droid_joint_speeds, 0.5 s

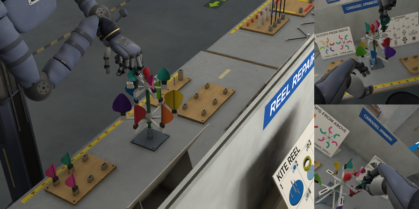R joints 20 -1 -59 110 -24 -109 65, 424 34 332, 7 -2 -100, 95 -29 7, 0, tips 15 43 124, 23 52 126, 6 53 125, -10 42 56, -22 42 51. L joints -44 54 -13 125 17 -21 50, 258 218 209, -4 -42 -91, -100 9 0, 33, tips 15 -23 125, 23 -70 125, 6 -71 125, -10 -41 66, -22 -39 60. Torso joints 904. Base. Camera 983 -1290 1139, -29 78 -55, 95 31 -5

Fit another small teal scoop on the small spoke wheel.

[-0.05, 0.00, 0.03, -0.02, -0.02, 0.04, 0.08, 1.00, 0.000, 0.000, 0.000, 0.000, 0.000, 0.000, 0.000, 0.000, 0.000, 0.000, 0.000, 0.000, 0.000, 0.000, 0.000, 0.00, 0.00, 0.00, 0.00, 0.00, 0.00, 0.00, 0.66, 0.000, 0.000, 0.000, 0.000, 0.000, 0.000, 0.000, 0.000, 0.000, 0.000, 0.000, 0.000, 0.000, 0.000, 0.000, 0.000, 0.000, 0.000, 0.000]
